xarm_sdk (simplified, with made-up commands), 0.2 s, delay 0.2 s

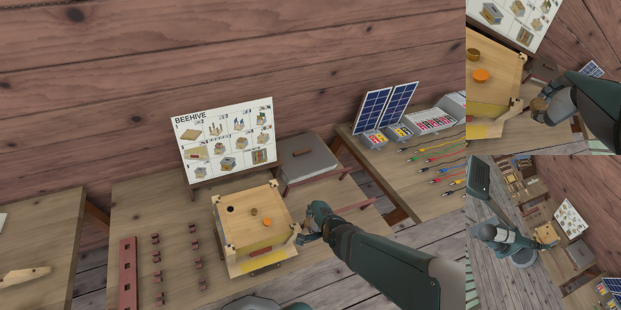R 273 363 233, 1 0 -100, 53 85 0, 27, tips 16 26 124, 22 69 126, 4 66 125. Base. Head 70 53. Camera -34 243 873, 21 57 -80, 94 -35 0
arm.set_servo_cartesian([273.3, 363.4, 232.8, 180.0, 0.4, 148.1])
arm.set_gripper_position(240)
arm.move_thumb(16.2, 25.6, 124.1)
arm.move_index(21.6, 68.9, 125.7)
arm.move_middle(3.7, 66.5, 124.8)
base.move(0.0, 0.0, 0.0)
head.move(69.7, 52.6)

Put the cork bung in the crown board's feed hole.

arm.set_servo_cartesian([233.3, 391.6, 242.3, 180.1, 0.0, 154.5])
arm.set_gripper_position(110)
arm.move_thumb(18.6, 52.4, 115.1)
arm.move_index(20.4, 50.5, 120.4)
arm.move_middle(4.0, 57.8, 121.6)
